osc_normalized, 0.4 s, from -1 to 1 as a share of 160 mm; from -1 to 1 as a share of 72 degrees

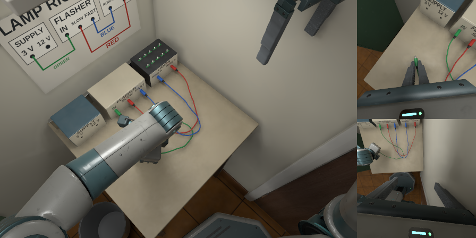R 458 -249 440, 0 0 -100, 0 -100 0, 128. L 556 101 64, 18 28 -94, 83 -56 0, 10. Base. Camera 285 141 813, 37 -25 -90, -56 -83 1

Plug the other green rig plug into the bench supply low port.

[0.001, 0.003, 0.000, 0.000, 0.000, 0.000, -1.00, 0.395, 0.461, 0.041, -0.003, -0.002, -0.376, 0.99, 0.000, 0.000, 0.000]
